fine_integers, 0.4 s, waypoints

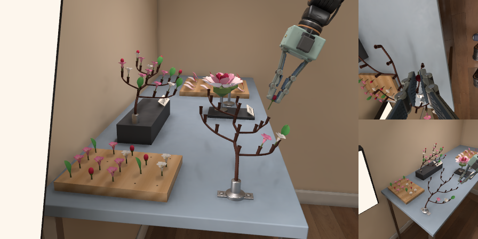R 342 -356 176, 39 20 -90, -92 -1 -40, 11. Base. Camera 472 582 401, 14 -94 -31, -99 -15 1
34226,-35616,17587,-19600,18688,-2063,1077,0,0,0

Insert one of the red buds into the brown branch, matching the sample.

33389,-36009,16121,-19453,18861,-2092,979,-4,-14,0
